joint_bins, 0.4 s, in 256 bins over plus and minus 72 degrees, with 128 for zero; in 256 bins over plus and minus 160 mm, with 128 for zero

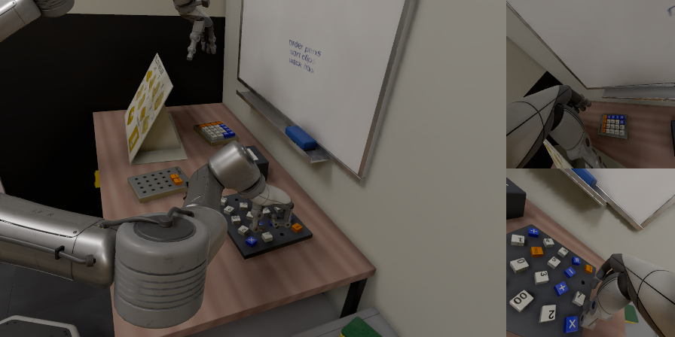R joints 68 72 -79 112 47 -68 83, 689 -345 814, -1 -4 -100, 96 -27 0, 13, tips 16 30 122, 18 72 124, 7 47 80, -11 44 71. L joints 116 41 -96 47 -91 82 -123, 799 161 1114, 0 0 -100, -87 -50 0, 104, tips 9 10 133, 25 -112 135, 6 -113 135, -11 -113 131. Torso joints 567. Base. Camera 214 -817 1379, 56 65 -51, 79 -61 8

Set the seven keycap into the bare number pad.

128 128 128 128 128 128 128 33 128 128 128 128 128 128 128 128 128 128 128 128 128 128 128 128 128 128 128 255 128 128 128 128 128 128 128 128 128 128 128 128 128 128 128 128
